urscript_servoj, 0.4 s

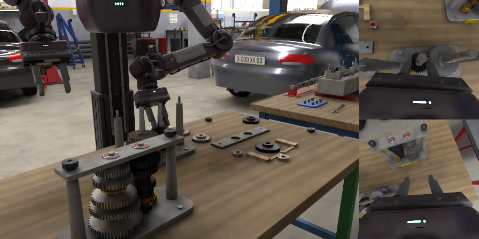R joints 80 94 -93 129 -47 -25 -65, 456 -353 282, 57 0 -82, 0 -100 0, 50. L joints 35 24 -99 107 27 -84 -107, 372 -19 111, 57 2 -82, 4 -100 0, 37. Torso joints 858. Base. Camera 1292 -513 439, -82 50 -29, 53 85 -1
servoj([1.3893, 1.6421, -1.6302, 2.2473, -0.8255, -0.4449, -1.1416]) # right
rq_move(139) # right
servoj([0.6169, 0.4114, -1.7284, 1.8638, 0.4771, -1.4596, -1.8653]) # left
rq_move(170) # left
set_torso([0.858])
set_base([0.000, 0.000, 0.0000])

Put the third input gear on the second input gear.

servoj([1.3887, 1.6442, -1.6304, 2.2483, -0.8252, -0.4433, -1.1420]) # right
rq_move(93) # right
servoj([0.6146, 0.4115, -1.7244, 1.8641, 0.4751, -1.4607, -1.8675]) # left
rq_move(133) # left
set_base([0.000, 0.000, 0.0001])
